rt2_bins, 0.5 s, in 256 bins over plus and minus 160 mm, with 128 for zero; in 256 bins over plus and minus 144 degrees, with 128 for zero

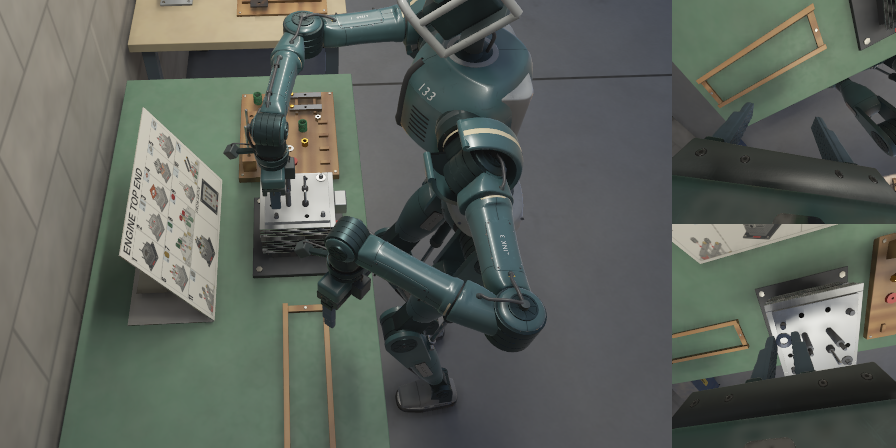R 431 106 189, 0 0 -100, 1 -100 0, 21. L 300 395 212, 0 -1 -100, -66 -75 1, 82. Base. Camera 367 1119 1382, -4 -62 -79, -100 6 1

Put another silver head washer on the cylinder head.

0 128 128 124 128 128 128 213 128 128 128 128 128 128 65 128 128 128
